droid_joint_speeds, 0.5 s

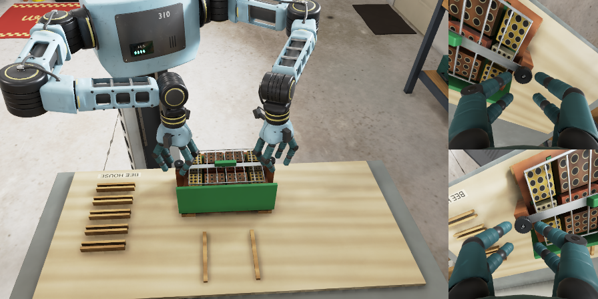R joints 92 30 -98 109 -96 86 -146, 427 -75 993, 7 -7 -99, 70 71 0, 32, tips 19 -24 131, 19 24 131, -19 24 131, -19 -24 131. L joints 92 38 -99 90 -94 79 147, 537 165 993, 10 1 -99, -7 100 0, 32, tips 19 24 131, 19 -24 131, -19 -24 131, -19 23 131. Torso joints 762. Base. Camera 1101 -291 1681, -65 35 -67, 47 88 0

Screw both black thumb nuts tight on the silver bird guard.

[0.00, 0.01, -0.01, 0.01, -0.02, -0.05, -0.37, 0.72, 0.000, 0.000, 0.000, 0.000, 0.000, 0.000, 0.000, 0.000, 0.000, 0.000, 0.000, 0.000, 0.00, -0.01, -0.01, 0.00, -0.03, 0.03, 0.40, 0.71, 0.000, 0.000, 0.000, 0.000, 0.000, 0.000, 0.000, 0.000, 0.000, 0.000, 0.000, 0.000, -0.002, 0.000, 0.000, 0.000]
